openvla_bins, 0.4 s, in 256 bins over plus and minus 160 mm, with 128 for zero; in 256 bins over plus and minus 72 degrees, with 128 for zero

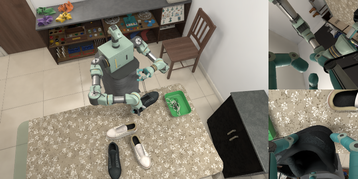R 30 153 1453, 14 37 92, -95 -20 22, 88, tips 0 -45 146, 42 25 147, -53 29 146. L 33 -79 1363, -75 57 -32, 19 66 73, 10, tips 0 0 147, 16 -10 109, -17 -9 108. Base. Camera 1564, -1 -52 -85

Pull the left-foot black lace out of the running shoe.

128 128 128 128 128 128 131 128 128 128 128 128 128 128 128 128 124 120 125 128 128 128 17 128 129 128 128 128 128 128 128 128 128 128 128
